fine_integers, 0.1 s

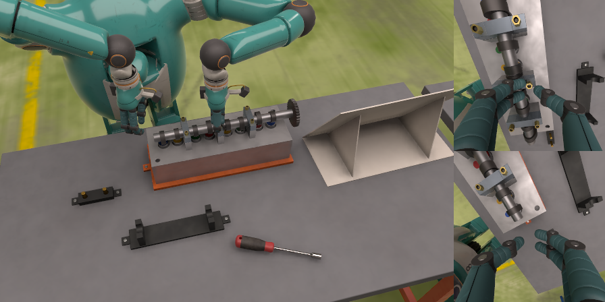R 348 -45 213, 0 0 -100, 82 -57 0, 16, tips 0 -17 145, 12 17 147, -12 17 147. L 394 160 174, 0 -1 -100, 93 -38 0, 13, tips 0 15 146, 12 -14 146, -12 -15 146. Base. Camera 1097 -94 991, -58 23 -78, 38 92 -1
34789,-4451,21338,-27786,-14623,-66,1648,0,-1704,14510,1151,1657,14667,-1151,1651,14670,39375,15992,17403,26028,17479,-15,1255,0,1539,14567,1152,-1401,14640,-1151,-1450,14634,0,0,0

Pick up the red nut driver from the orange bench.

34795,-4454,21330,-27784,-14623,-64,1660,0,-1715,14508,1152,1645,14671,-1151,1594,14654,39611,15987,17398,20898,23377,-58,1264,0,1495,14529,1151,-1403,14632,-1151,-1463,14629,-5,3,1
